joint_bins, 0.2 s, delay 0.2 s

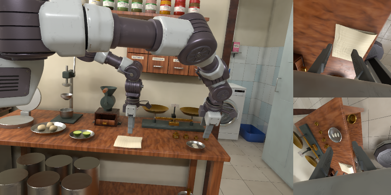R joints 96 23 -134 51 -25 30 -173, 745 -215 134, 34 34 -88, -63 -62 -48, 57. L joints 89 5 -121 52 -64 13 93, 630 120 55, 5 5 -100, -74 -67 -7, 57. Torso joints 785. Camera -44 -641 438, 69 69 -20, 71 -70 8

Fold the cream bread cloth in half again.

128 128 128 128 128 128 128 141 134 130 116 144 140 132 117 160 129
